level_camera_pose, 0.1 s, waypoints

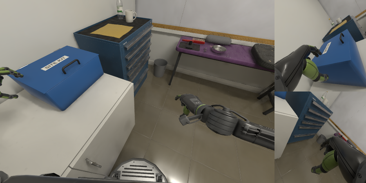R 217 455 292, -6 96 28, -12 -29 95, 54, tips 15 -1 125, 15 94 125, 7 43 74, -10 41 66, -21 39 60. L -508 309 303, 0 83 55, 0 55 -83, 73, tips 15 -3 124, 24 -91 125, 6 -91 125, -10 -40 66, -21 -39 60. Base. Head 3 49. Camera 517, 0 75 66, 100 0 0
R554614323494596528488471595054t500500500i500500500m500500500r500500500l500500500 L373577326500583555500555417073t500500500i500500500m500500500r500500500l500500500 B500500500 E500500

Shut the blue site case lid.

R554614323493596528488472595054i500499500l501500500 L373574315499585552501552415088t500509500i500492500m500492500l499500499 E495498
